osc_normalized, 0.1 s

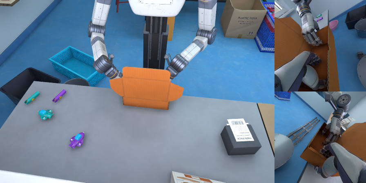R 346 -115 789, 0 6 -100, 1 100 6, 34, tips 16 25 124, 21 73 125, 4 75 125, -12 76 121, -27 73 109. L 335 43 777, 1 0 -100, -47 88 -1, 60, tips 15 -10 124, 21 -85 125, 4 -85 125, -13 -87 122, -27 -89 109. Base. Camera 1093 57 1608, -67 -11 -74, -14 99 -1

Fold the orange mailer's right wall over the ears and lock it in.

[-0.002, -0.007, 0.016, -0.061, 0.003, 0.000, 0.41, 0.000, 0.000, 0.000, -0.003, -0.006, 0.000, 0.000, -0.006, 0.000, 0.000, 0.000, 0.000, 0.000, -0.006, 0.000, 0.000, 0.000, 0.000, 0.000, 0.000, 0.000, -0.31, 0.000, 0.000, 0.000, 0.000, 0.000, 0.000, 0.000, 0.000, 0.000, 0.000, 0.000, 0.000, 0.000, 0.000, 0.000, 0.000, 0.000, 0.000]
